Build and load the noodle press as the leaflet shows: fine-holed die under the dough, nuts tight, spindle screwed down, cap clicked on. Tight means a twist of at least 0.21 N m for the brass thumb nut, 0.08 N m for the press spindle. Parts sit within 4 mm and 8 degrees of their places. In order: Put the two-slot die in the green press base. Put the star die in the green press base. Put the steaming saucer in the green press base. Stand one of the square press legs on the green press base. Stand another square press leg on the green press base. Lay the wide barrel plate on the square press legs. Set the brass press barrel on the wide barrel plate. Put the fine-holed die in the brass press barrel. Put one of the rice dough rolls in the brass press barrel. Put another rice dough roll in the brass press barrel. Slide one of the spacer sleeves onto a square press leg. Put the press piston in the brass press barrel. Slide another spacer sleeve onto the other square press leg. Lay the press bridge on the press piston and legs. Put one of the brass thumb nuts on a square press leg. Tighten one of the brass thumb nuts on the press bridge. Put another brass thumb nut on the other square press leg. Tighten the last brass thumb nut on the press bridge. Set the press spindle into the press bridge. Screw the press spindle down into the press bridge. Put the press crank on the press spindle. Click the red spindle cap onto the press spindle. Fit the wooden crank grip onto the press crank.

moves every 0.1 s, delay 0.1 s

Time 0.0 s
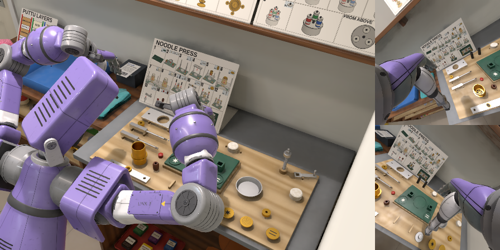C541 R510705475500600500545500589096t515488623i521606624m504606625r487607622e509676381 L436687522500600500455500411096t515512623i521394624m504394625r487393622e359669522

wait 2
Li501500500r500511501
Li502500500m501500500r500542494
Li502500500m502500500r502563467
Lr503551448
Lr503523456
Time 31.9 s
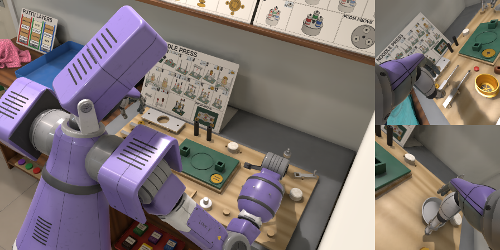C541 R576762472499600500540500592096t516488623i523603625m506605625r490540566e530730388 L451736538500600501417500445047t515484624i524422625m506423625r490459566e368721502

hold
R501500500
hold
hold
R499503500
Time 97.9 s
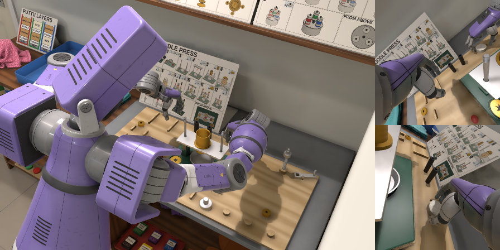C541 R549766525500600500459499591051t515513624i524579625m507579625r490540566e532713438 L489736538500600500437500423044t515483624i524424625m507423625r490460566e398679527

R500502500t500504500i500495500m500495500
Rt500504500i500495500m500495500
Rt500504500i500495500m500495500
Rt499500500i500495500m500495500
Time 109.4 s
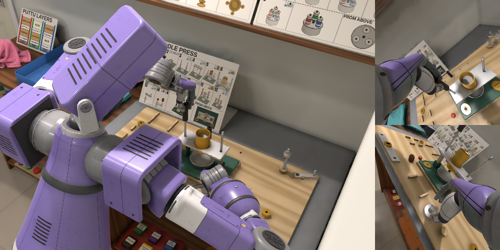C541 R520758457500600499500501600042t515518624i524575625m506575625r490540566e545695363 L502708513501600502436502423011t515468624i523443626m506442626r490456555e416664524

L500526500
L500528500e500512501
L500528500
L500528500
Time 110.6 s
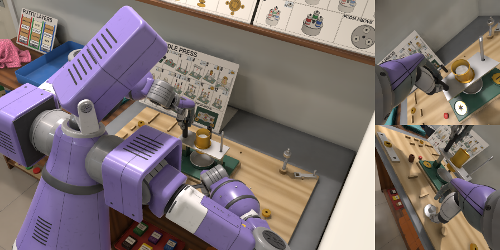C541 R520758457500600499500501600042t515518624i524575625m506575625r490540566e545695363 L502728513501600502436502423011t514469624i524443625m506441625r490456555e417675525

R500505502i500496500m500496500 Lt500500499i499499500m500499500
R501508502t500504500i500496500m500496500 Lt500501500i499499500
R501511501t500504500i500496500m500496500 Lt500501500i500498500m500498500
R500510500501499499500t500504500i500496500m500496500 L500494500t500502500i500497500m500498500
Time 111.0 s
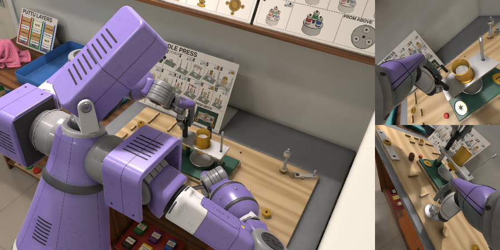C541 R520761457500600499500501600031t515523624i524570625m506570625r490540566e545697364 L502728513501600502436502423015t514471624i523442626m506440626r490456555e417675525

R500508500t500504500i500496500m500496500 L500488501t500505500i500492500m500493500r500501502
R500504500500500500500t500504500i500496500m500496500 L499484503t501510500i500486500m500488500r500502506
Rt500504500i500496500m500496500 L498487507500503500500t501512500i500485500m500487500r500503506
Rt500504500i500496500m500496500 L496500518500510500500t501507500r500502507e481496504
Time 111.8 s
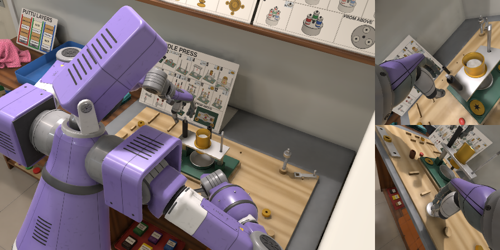C541 R520764457500600500499500600013t515532625i524560625m506560625r490540566e544699363 L500730526500600501418500442044t514483624i523424626m506424626r490460565e407674526

R500499500t500503499i499499500m500499500 L495517521499511500500
R500492500t501508498i499498499m500498499r500500499 L498509511500505500500
R500482501t501514496i499497498m500497498r500500497
R500466506t501514496i499494498m500495497 L500500500500500499500
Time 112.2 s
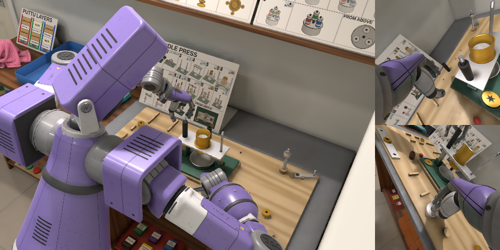C541 R520761457500600500499500600011t515533625i524560626m506559626r490540565e544699364 L498736533499600500411499455044t515483624i523424626m506424626r490460566e402678527

R499453512t501513496i499492498m500493497r500500497
R498446522500502500500r500500497
R498445531500504500500
R498450539500509500500r500500497
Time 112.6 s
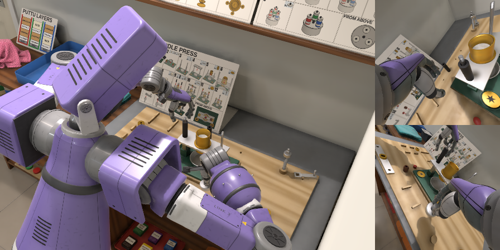C541 R519742464500600500501500600010t515534624i524559626m507559625r490540561e547696368 L498736533500600500411500455044t515483624i523424626m506424626r490460566e401678527

R497456544500513500500
R497460549500517500500r500501497
R497464552500519500500
R496471554500518500500
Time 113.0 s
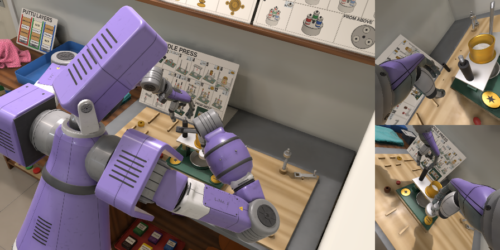C541 R519724483500600500521500598010t515534624i524559626m507559625r490541558e547710396 L498736533500600500411500455044t515483624i523424626m506424626r490460566e401678527

R496480551500514499500r500501498
R498493539500510499500
R499504525501506499500
R500507511
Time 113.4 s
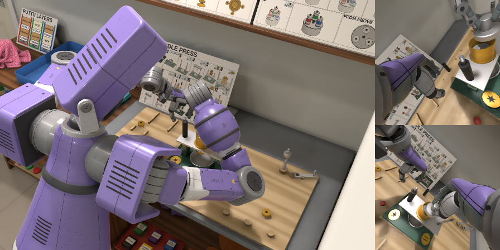C541 R517717502500600499539501592010t515534624i524559626m507559625r490542556e542709425 L498736533500600500411500455044t515483624i523424626m506424626r490460566e401678527

R501504503
R501501500500500500500
hold
R500500500
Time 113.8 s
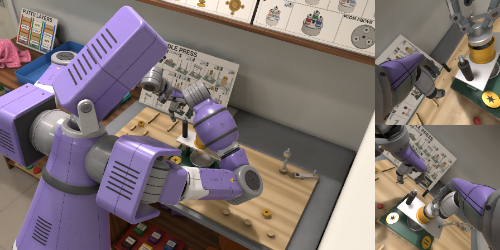C541 R517719503501600500540500592010t515534624i524559626m507559625r490542556e541710426 L498736533500600500411500455044t515483624i523424626m506424626r490460566e401678527

R500501499502500501500
R501502498503500503500
R501503498
R501504499
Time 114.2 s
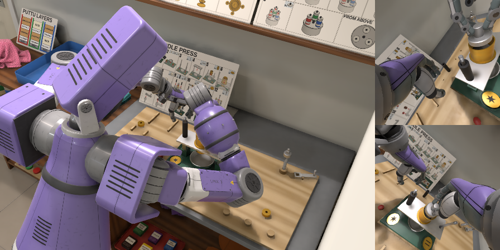C541 R518719503498600502540499592010t515534624i524559626m507559625r490542556e541711425 L498736533500600500411500455044t515483624i523424626m506424626r490460566e401678527

R500505500
R500505500
R500506500
R500506500
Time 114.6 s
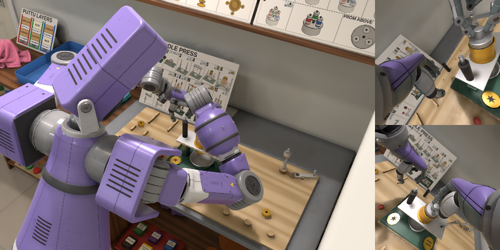C541 R518721503498600502540499592010t515534624i524559626m507559625r490542556e541712423 L498736533500600500411500455044t515483624i523424626m506424626r490460566e401678527

R500506500t503513496i498493497r500501500
R500505500
R500504500
R500504500e501499497
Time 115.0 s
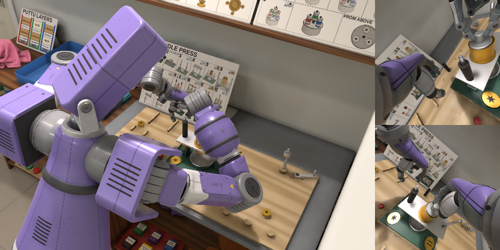C541 R518724503498600502540499592010t516534624i524559625m507559625r490543556e541713422 L498736533500600500411500455044t515483624i523424626m506424626r490460566e401678527

R500505500e501499497
R500505500
R500505500
hold
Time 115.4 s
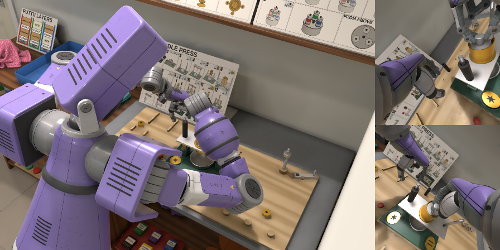C541 R518726503498600502540499592010t516534624i524559625m507559625r490543556e541713421 L498736533500600500411500455044t515483624i523424626m506424626r490460566e401678527

hold
hold
R499500499t500506498i499496499m500497499
R499500500500501500500t499500500i500499500m500499500 L500500500500501500500
R500500500t500499500i500501500m500501500
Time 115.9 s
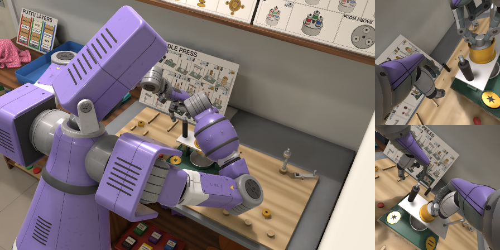C541 R517726503498600502540499592011t516533625i524559626m507559625r490543556e541714421 L498736533500600500411500455044t515483624i523424626m506424626r490460566e401678527

R500499500500500500500t500499500i500502500m500502500 L501501501500500500500
R500492500500499500500t500499500i500503500m500503500 L508504502
R501484499t500498500i500503500m500503500 L518509504
R507476494500498500500t500492500i500508500m500508500r500499504 L531516509
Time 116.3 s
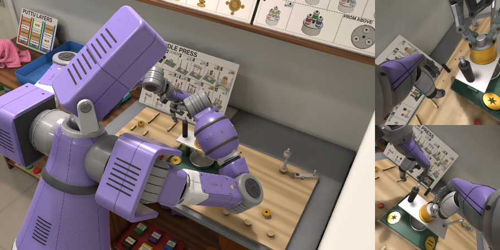C541 R517724503498600502540499592015t516531625i524562626m507562625r490543556e541713421 L500737533500600500410500456044t515483624i523424626m506424626r490460566e402678527

R515472486500495500500t500487500i500512500m500513500r500499505 L542522512
R527476473499491500500t499484500i500516500m500516500r500499505 L547524512e551511487
R537484462499487500500i500512500m500512500r500499505 L546523511e551511483
R542493457500484500500r500499505 L536517509e540510484
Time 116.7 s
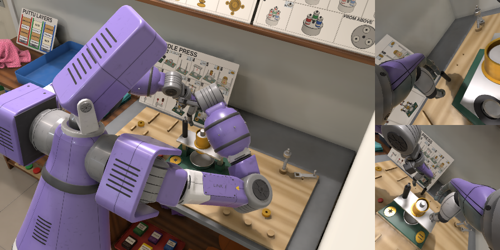C541 R525714495498600502531499595045t515517625i524577626m507577625r490542561e546708417 L517746538500600499410499456044t515483624i523424626m506424626r490460566e419683523

R543500455500482500500r500499504 L525512507e529510487
R542505455499481500500 L512506504
R542508456499480500500
R542512457499479499500
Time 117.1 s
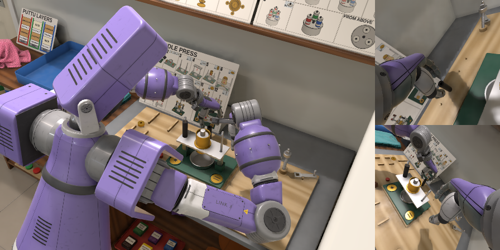C541 R543715476498600501505499600052t515513625i524581626m507581625r490541566e551700389 L526750540500600500410500456044t515483624i523424626m506424626r490460566e432686517

R542516457500479499500e494474453
R540521459500480499500e491486465
R538527461500482499500e490501478
R534535464499484499500 L500500501
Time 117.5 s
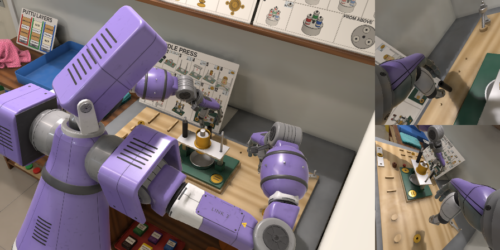C541 R560722459499600501476499597053t515513625i524581626m507581625r490540566e549691368 L526750540500600500410500456044t515483624i523424626m506424626r490460566e432686517

R529544469499486500500
R518553479499490500500
R508560489499494500500
R502561496498497499500
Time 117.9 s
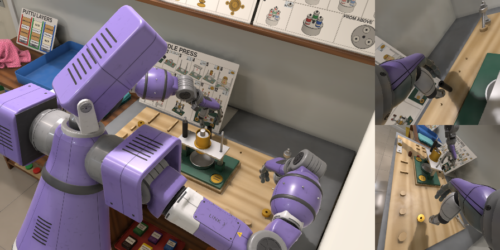C541 R570741448499600501460499592053t515513625i524581626m507581625r490540566e545698365 L526750540500600500410500456044t515483624i523424626m506424626r490460566e432686517

R500556500499499499500
R499544501
R499531500
R500515500
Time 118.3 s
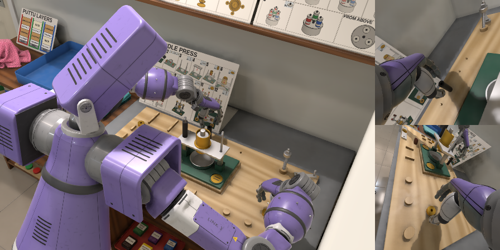C541 R570761447499600500459500591053t515513625i524581626m507581625r490540566e541708367 L526750540500600500410500456044t515483624i523424626m506424626r490460566e432686517

hold
hold
hold
L500504500t500495500i500505500m501506500
L501509500
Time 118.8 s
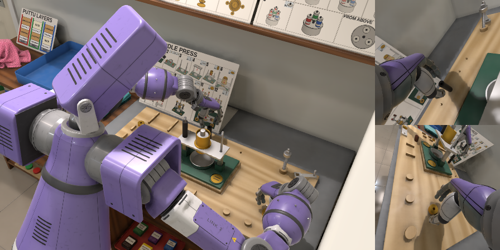C541 R570764447500600500459500591053t515513625i524581626m507581625r490540566e540710368 L526750540500600500410500456044t515483624i523424626m506424626r490460566e432686517

L501515500t500495500i500505500m500506500
L501517500t500496500i500506500m500506500
L500515500t500496500m500506500
L500512500t500496500i500506500m500506500
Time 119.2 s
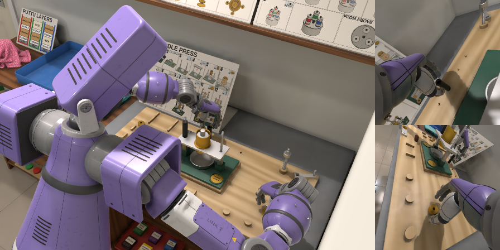C541 R570764447500600500459500591053t515513625i524581626m507581625r490540566e540710368 L526755540500600500410500455031t515477624i523430626m506431626r490460566e433689516

Lt500496500i500506500m500506500
Lt500496500i500506500m500506500
L500500500t500496500i500506500m500506500
Lt500495500i500506500m500506500
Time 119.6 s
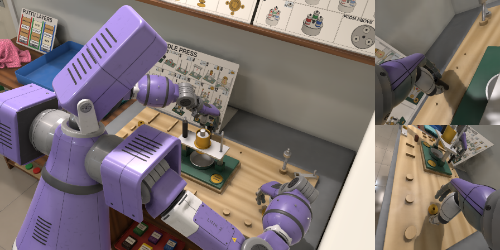C541 R570764447500600500459500591053t515513625i524581626m507581625r490540566e540710368 L526758540500600500410500456019t515472624i523438626m506439626r490460566e434691515

Lt501500500i500506500m500501499
Li500506500
Lt500498500i500504500m500503499
L500499500t500491498i500502499m500505499r500500499
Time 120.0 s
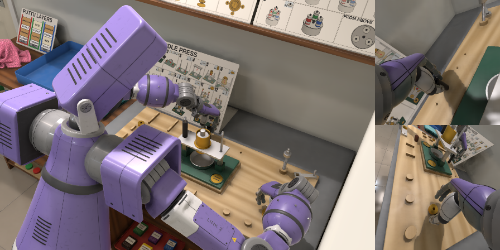C541 R570764447500600500459500591053t515513625i524581626m507581625r490540566e540710368 L526758540500600500410500456015t515472625i524444626m507441626r490460566e433691515

L500492500t500486497i499503498m499506498r500500497
L500483500500499500500
L500467500500498500500i499505498m499507497r500500497
L501453497500496501500m500508497r500500497e496472509
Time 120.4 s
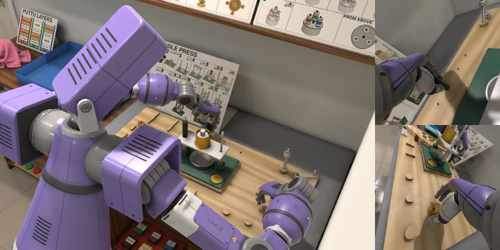C541 R570764447500600500459500591053t515513625i524581626m507581625r490540566e540710368 L526755541500600500411500455012t515470625i524444626m506442626r490460564e433690516

L502442493500494501500t501488497i499506498e497466508
L502442488499492500500t501486496m500509496r500500497e499466505
L504439481500490500500t501485496i498507498
L505443473500489500500r500499497
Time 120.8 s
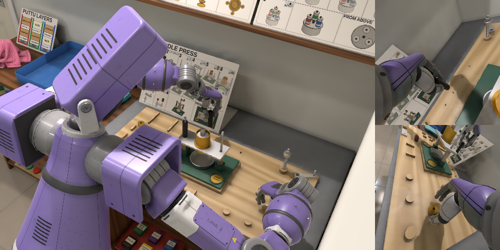C541 R570764447500600500459500591053t515513625i524581626m507581625r490540566e540710368 L527733538500600500415500448011t515470625i524445626m506443626r490460560e431677519

L507449464500488501500
L508455458500488501500m499509496r500499498
L509463451500488501500e521472486
L510472446499489500500e523475483
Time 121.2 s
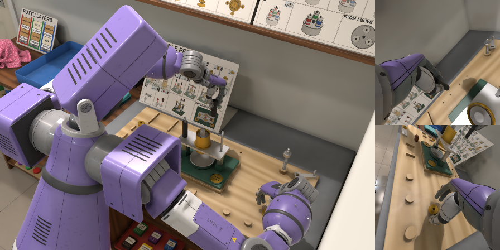C541 R570764447500600500459500591053t515513625i524581626m507581625r490540566e540710368 L529712524500600500425500434011t515470625i523445626m507443626r490459557e435665517

L510482444500491500500r500499499
L510487445500493500500
L508495456500495501500
L505499469500497501500
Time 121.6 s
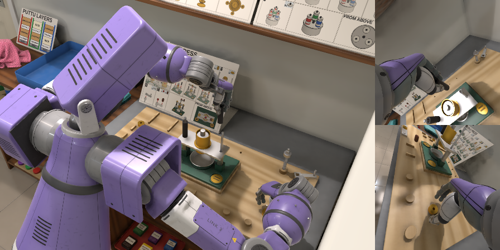C541 R570764447500600500459500591053t515513625i524581626m507581625r490540566e540710368 L533703502500600500434500425011t515470625i523445626m506443626r490458556e445657509

L502501486
L501500495
L500500500499500500500
L500500500
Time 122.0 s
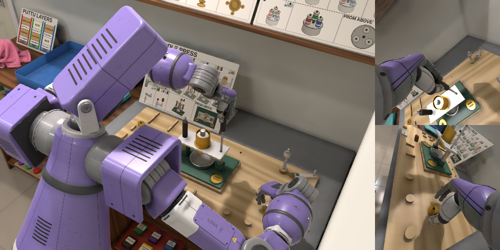C541 R570764447500600500459500591053t515513625i524581626m507581625r490540566e540710368 L534703493499600500437500423011t515470625i523445626m506443626r490457556e449656506

hold
L501500500501500501500
L502501501501500502500
L502503501
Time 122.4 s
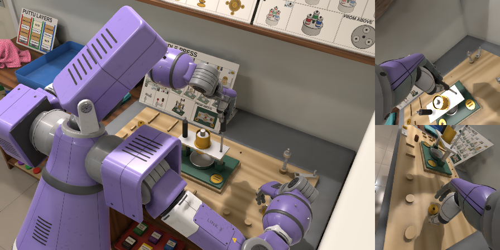C541 R570764447500600500459500591053t515513625i524581626m507581625r490540566e540710368 L534703493499600500437499423011t515470625i523445626m506443626r490457556e449656505

L500505501500500501500
L500506500
L500505500
L500505500
